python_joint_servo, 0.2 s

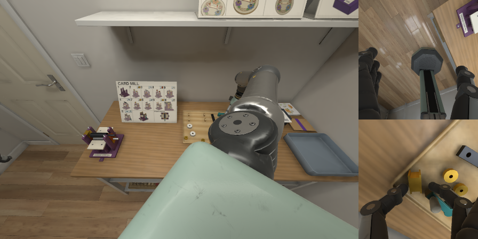R joints 63 90 -116 43 -49 37 -30, 161 -847 39, -1 2 -100, 7 100 2, 34, tips 0 -27 145, 23 102 129, 0 25 146, -23 102 129. L joints 132 21 -130 83 -74 41 -126, 594 191 373, 0 0 -100, 0 -100 0, 126, tips 0 76 145, 23 -74 147, 0 -74 147, -23 -74 147. Torso joints 818. Base. Head -54 48. Camera 101 -67 702, 39 -54 -75, -81 -59 0
right.servo_j([1.098, 1.579, -2.017, 0.744, -0.862, 0.640, -0.527])
right.gripper.move(0.034)
right.move_thumb(0.000, -0.027, 0.145)
right.move_index(0.023, 0.102, 0.129)
right.move_middle(0.000, 0.025, 0.146)
right.move_ring(-0.023, 0.102, 0.129)
left.servo_j([2.312, 0.362, -2.269, 1.446, -1.286, 0.724, -2.200])
left.gripper.move(0.126)
left.move_thumb(0.000, 0.076, 0.145)
left.move_index(0.023, -0.074, 0.147)
left.move_middle(0.000, -0.074, 0.147)
left.move_ring(-0.023, -0.074, 0.147)
torso.move(0.818)
base.move(0.000, 0.000, 0.000)
head.move(-0.938, 0.838)

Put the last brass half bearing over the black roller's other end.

right.servo_j([1.094, 1.579, -2.020, 0.744, -0.856, 0.643, -0.524])
right.move_thumb(0.000, -0.026, 0.145)
right.move_ring(-0.023, 0.103, 0.129)
